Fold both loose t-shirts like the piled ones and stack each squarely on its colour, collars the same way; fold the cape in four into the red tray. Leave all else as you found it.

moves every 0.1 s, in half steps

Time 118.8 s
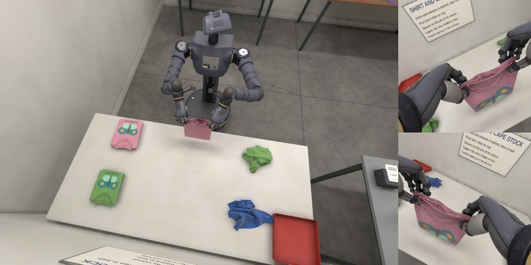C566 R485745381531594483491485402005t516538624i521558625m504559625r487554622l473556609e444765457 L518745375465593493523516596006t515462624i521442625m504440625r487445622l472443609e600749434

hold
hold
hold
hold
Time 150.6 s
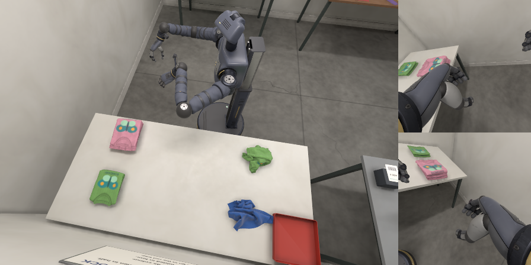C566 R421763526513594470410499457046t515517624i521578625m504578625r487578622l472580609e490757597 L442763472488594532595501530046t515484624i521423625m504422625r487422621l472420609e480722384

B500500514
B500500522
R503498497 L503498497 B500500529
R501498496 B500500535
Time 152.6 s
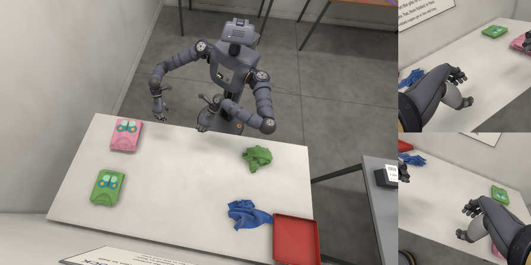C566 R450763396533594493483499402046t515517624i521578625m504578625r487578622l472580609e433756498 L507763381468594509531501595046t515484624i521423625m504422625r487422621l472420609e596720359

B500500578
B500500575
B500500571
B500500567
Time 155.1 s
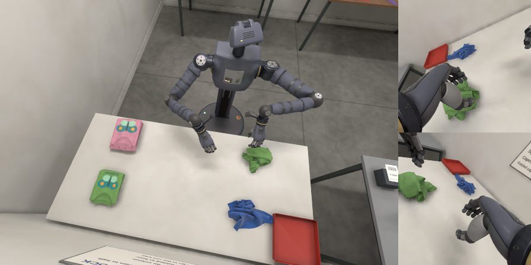C566 R525775350525597498543488411048t514515624i521579625m504579625r487579622l472581609e455764428 L586768356480598498498502600048t514485624i521422625m504421625r487421621l472419609e674722405

R563540488485486508500t501499500i500501500r500501500 L577516465500512486500t501501500r500499500l500499500
R565540487486486506500 L577518465501510487500
R563540488486488506500t500499500l500501500 L574516465501510487500i500499500m500499500
R560540488485488505500 L574516465500512486500t500501500
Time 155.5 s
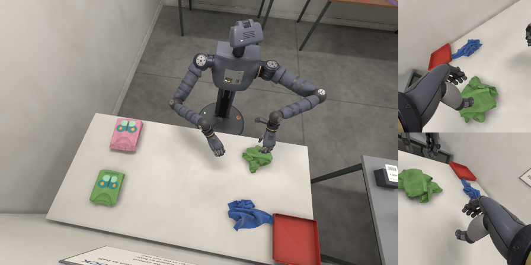C566 R539784347520597490553481417050t515515624i521579625m504579625r487580622l472582609e463769425 L603772349489599500506501600049t515485624i521421625m504421625r487420621l472418609e681723413

R560540488483486506500t500499500i500501500m500501500r500501500 L574516465500512486500r500499500l500499500e521496528
R563540488485486508500 L574516465500512489500
R559536490486488506500 L570514467500512489500t500501500
R537522493492492503500 L545510482
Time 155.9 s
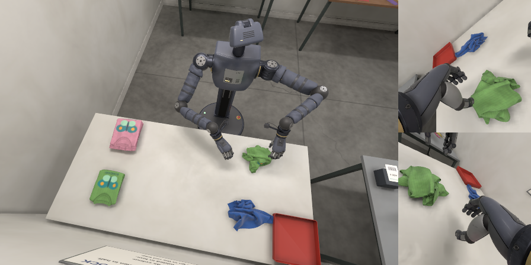C566 R552792344517597481562475425051t515514624i521580625m504580625r487581622l472582609e471773423 L619775341498600500516500599051t515486624i521420625m504420625r487419621l472417609e685723418

R511508497 L514502494500502497500
hold
L496498502
R497498500 L496502504499500499500t500499500r500502500l500502500
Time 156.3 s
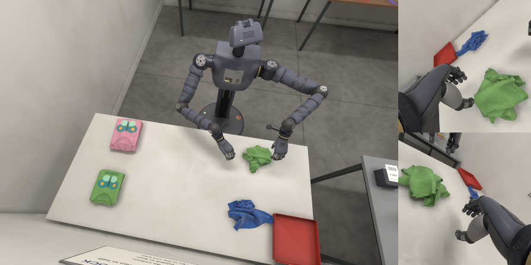C566 R553793344517597480563474427051t515514624i521580625m504580625r487581622l472582609e472773423 L621776340500600500517500599051t515487624i521420625m504420625r487419621l472417609e686724419

R487492502499502499500 L481520523492500500500t500494500i500503500m500502500
R473486505 L463536545487500502500t500497500m500503500r500503500l500503500
R465482508499502499500 L454542555484500502500t500496500i500502500m500502500
R468482508497502497500 L455540554483500503500i500503500m500503500r500503500l500503500
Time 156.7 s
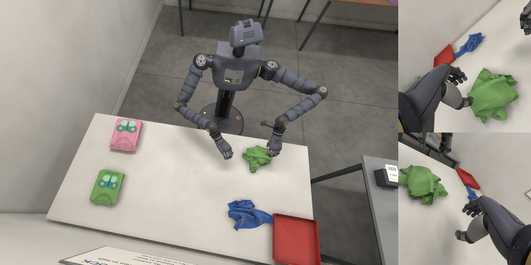C566 R549791345518596479562473426051t515514624i521580625m504580625r487581622l472582609e468773424 L615782348499600492517508598045t515483624i521423625m504422625r487422621l472420609e687726420

R470486505 L460542548483500503500t500497500i500501500m500501500
R473486505499502499500 L463544542483500503500t500493499i500504500m500502500r500504500l500504500
R473486505499502499500 L466544536483500503500t500499500i500501500
R475488504499502499500 L470542532484500502500t500496500i500503500m500502500r500504500l500504500
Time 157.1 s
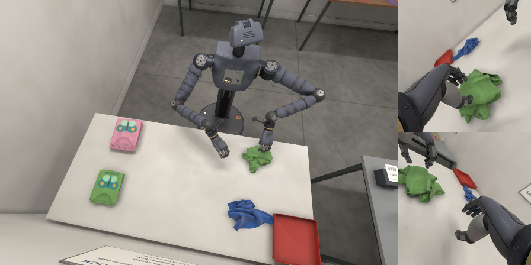C566 R543788346519596477560471426051t515514624i521580625m504580625r487581622l472582609e463772427 L606791357497598479516521596038t515478624i521426625m504424625r487426621l472424609e686732420

R476490505499502499500 L474540525484500502500t500500501i500503500m500503500e488524486
R479490505499502499500 L478540518486500503500t500498500i500502500m500501500
R480490503499500499500 L479540511489500503500t500493499i500504500m500503500
R480490503 L482542508493500502500t499500500i500501500
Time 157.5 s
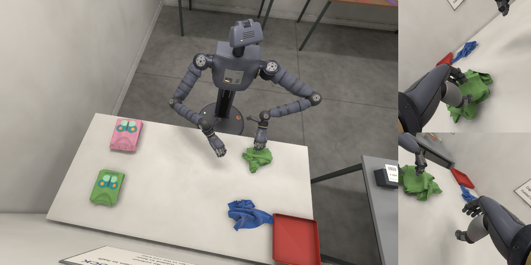C566 R538785347519595476559469425051t515514624i521580625m504580625r487581622l472582609e460771430 L601800360495595469515531594034t515476624i521428625m504426625r487428621l472426609e683738417

R480490503 L485542505t500502500
R483490503 L487542505497500500500i500499500
R487492502 L490538502t500502500
R490496502 L494532500497500500500
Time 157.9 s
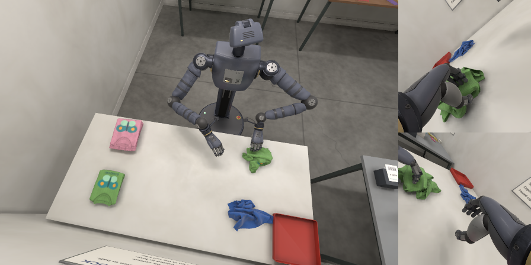C566 R534783347519595476559469426051t515514624i521580625m504580625r487581622l472582609e457770431 L598809361495594467515533593034t515478624i521429625m504428625r487428621l472426609e680744415

R494498500 L497526500
L500524500
L499520499
L499518499e494504495
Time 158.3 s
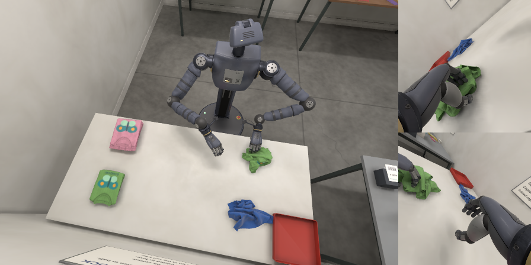C566 R533783347519595476559469426051t515514624i521580625m504580625r487581622l472582609e457770431 L598814361494594466515534593034t515478624i521429625m504428625r487428621l472426609e679747414

L500516497e494502495
L501512499
L501508501
hold
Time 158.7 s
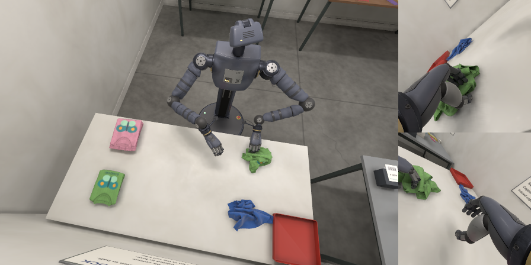C566 R533783347519595476559469426051t515514624i521580625m504580625r487581622l472582609e457770431 L598815361494594466515534593032t515476624i521429625m504428625r487428621l472426609e678747413

hold
Lt500503501r501500500
hold
R501500499
R503502497 Lt500504501
hold
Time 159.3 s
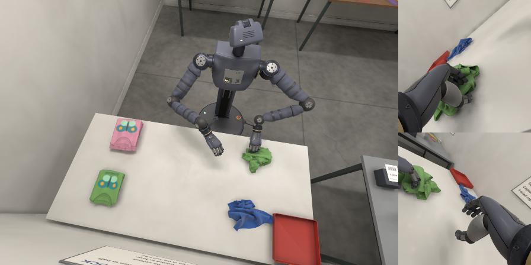C566 R534783347519595476559469426051t515514624i521580625m504580625r487581622l472582609e457770431 L598815361494594466515534593032t515476624i521429625m504428625r488428621l472426609e678747413

Lt500505501
Lr499500501
L501508499
hold
Lt501505500
Lt501506500
L501506499
L500504500t500502500r500505499l501504500
Lt500496500i500502500m500502500r500506499l501506500
Lt501490498i500505499m500503499
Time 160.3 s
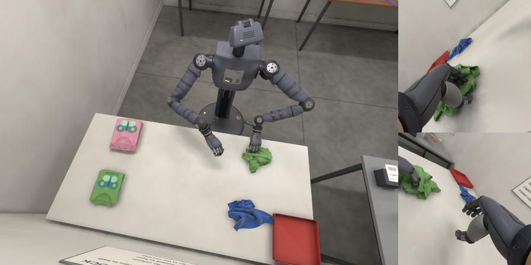C566 R534783347519595476559469426051t515514624i521580625m504580625r487581622l472582609e457770431 L597815360494594466515534593033t515477624i521429625m504429625r487431622l473429609e678747413

Lt501486498i500507499m500504499
Lt501488498i500506499m500504499r500503500l500502500
Lt499506502i500498501m500499501r500497500l500496500
Lt499507502i500497501m500499501r500501500l499500500
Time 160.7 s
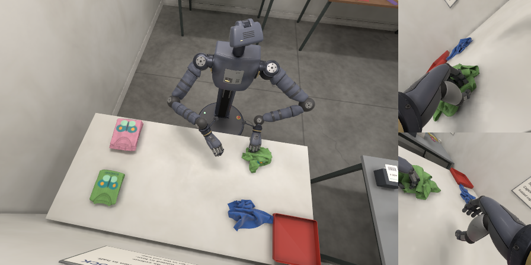C566 R534783347519595476559469426051t515514624i521580625m504580625r487581622l472582609e457770431 L598816360494594466515534593016t516465622i521435624m504432625r487433622l473432609e678748413

Lt500502501i500501500m500501500r500504500l500504500
L501502499t501492498i500505499m500503499
Lt501487497i500507499m500504499
Lt501489497i500506499m500503499r500503500
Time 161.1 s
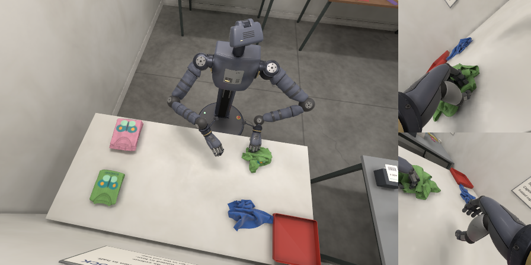C566 R534783347519595476559469426051t515514624i521580625m504580625r487581622l472582609e457770431 L598816360494594466515534593014t516464622i521437624m504434624r487436622l473436609e678748413

L500502500m500503500r500503500l500501500
Lt500496499i500504499m500503500r500503500l500502500
L500504500t500497499r500503500
Lt500496499i500504499m500503499r500503500l500502500
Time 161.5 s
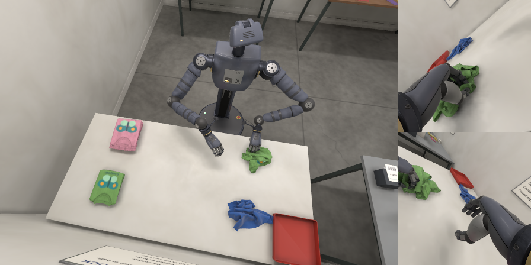C566 R534783347519595476559469426051t515514624i521580625m504580625r487581622l472582609e457770431 L598816360495594466515534593005t516459621i521440624m504437624r487438622l473438609e678748413

Lr500503500l500502500
L500504500
Lm500502500
L501504499t500496499i499504499r500502499l500501500
hold
L500504500m500502500r500502500
L500504500t500495499i500505499m500503500r500502500l500501500
hold
Lr500503500l500501500
Lt500494498i500506499m500503499l500502500
Lr500503500
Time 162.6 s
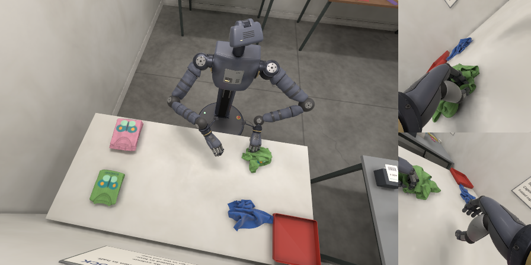C566 R534783347519595476559469426051t515514624i521580625m504580625r487581622l472582609e457770431 L597816360495594466515534593003t516458622i521441625m504439625r487442622l472442609e678748413

Li500506498m500504499
Lt501493498i500506498r500503499l500501500
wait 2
L501496501t500492497i499507498l500501500
L500486503m501504499
L497478503
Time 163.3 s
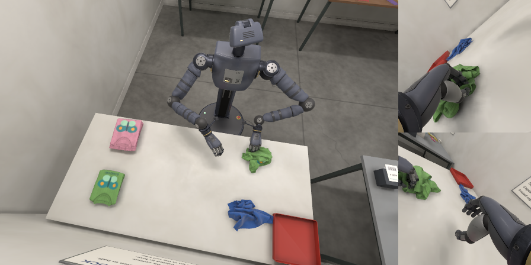C566 R534783347519595476559469426051t515514624i521580625m504580625r487581622l472582609e457770431 L598815360495594466515534593002t516458622i521442625m504441625r487445621l472443609e678747413

L497474503r500501500
L496470502r500501500
L496468502
L494466500l500501500
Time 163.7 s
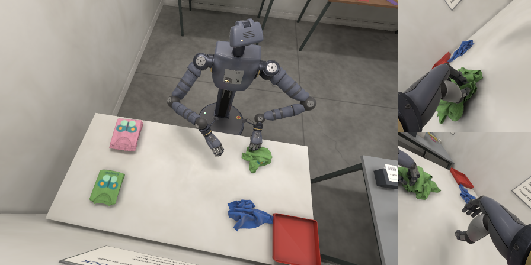C566 R534783347519595476559469426051t515514624i521580625m504580625r487581622l472582609e457770431 L597809361494594466515534593001t516458622i521442625m504441625r487446621l472444609e679745414

L494466500497500500500e504482496
L493462502
L493460502
L492456500499500501500
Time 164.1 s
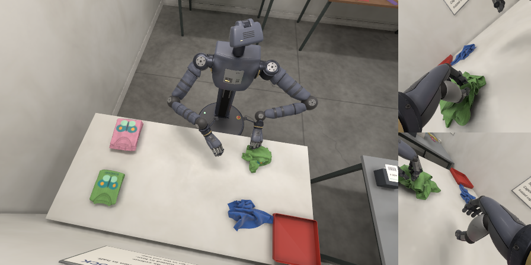C566 R534783347519595476559469426051t515514624i521580625m504580625r487581622l472582609e457770431 L595801361494594465515535592001t516458622i521442625m504441625r487446621l472445609e679742413

L492454500497500500500
L489450500
L487450499
L487446499499500501500e495478490
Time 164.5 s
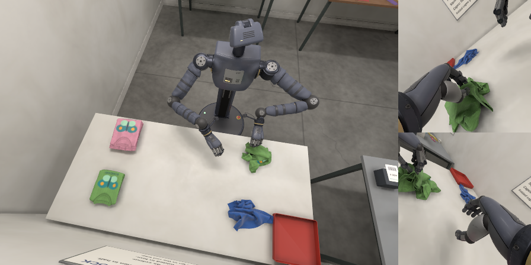C566 R534783347519595476559469426051t515514624i521580625m504580625r487581622l472582609e457770431 L593790361494593464515536592001t516458622i521442625m504441625r487446621l472445609e679739412

L489448500497500500500e498476490
L492468500
L497490500
Lt500492497
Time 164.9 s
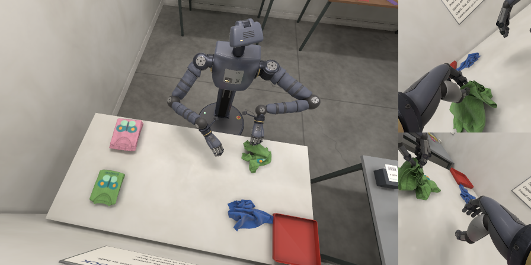C566 R534783347519595476559469426051t515514624i521580625m504580625r487581622l472582609e457770431 L592783361494593463515537591001t516458622i521442625m504441625r487446621l472445609e678736410

hold
Lm500503499
hold
L501500499
Lr500501500
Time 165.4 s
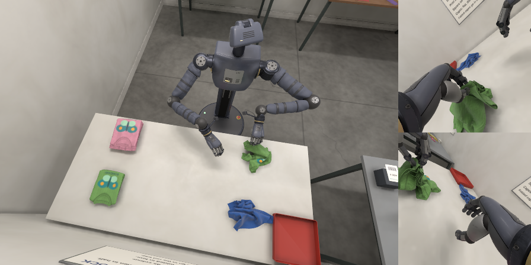C566 R534783347519595476559469426051t515514624i521580625m504580625r487581622l472582609e457770431 L592783360494593463515537591001t516458622i521442625m504442625r487446621l472445609e678736410

Li500508498
hold
Lt500491497
Lm500503499
